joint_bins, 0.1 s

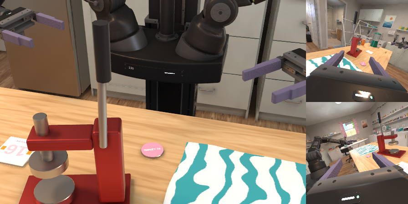R joints -73 -50 -94 114 18 70 78, 416 -239 195, 25 97 -7, 96 -25 -8, 110. L joints 95 36 66 101 40 62 61, 528 338 182, 60 -79 -13, -80 -61 -2, 93. Torso joints 550. Camera 1233 286 567, -81 -22 -54, -26 97 0

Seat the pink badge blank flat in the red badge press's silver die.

128 128 128 128 128 128 128 255 115 125 124 130 128 111 134 204 128
